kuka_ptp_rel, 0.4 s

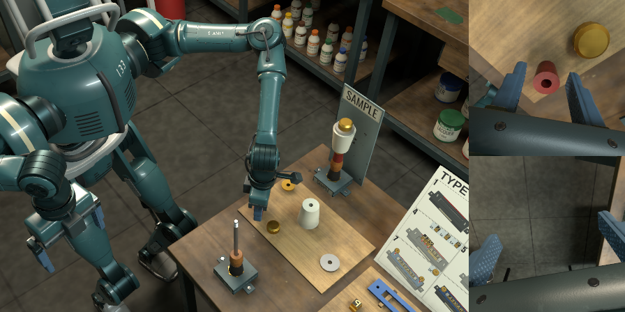R joints -18 127 37 109 -52 91 -143, 375 -301 327, 0 0 -100, 0 100 0, 110. L joints 104 28 -126 93 -76 60 84, 480 150 38, -2 -1 -100, 45 -89 0, 46. Torso joints 381. Base. Camera 930 -503 1168, -41 50 -76, 77 63 0

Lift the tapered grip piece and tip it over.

L: PTP_REL {A1 -0.14, A2 -0.12, A3 -0.04, A4 -0.04, A5 -0.09, A6 -0.12, A7 0.12}
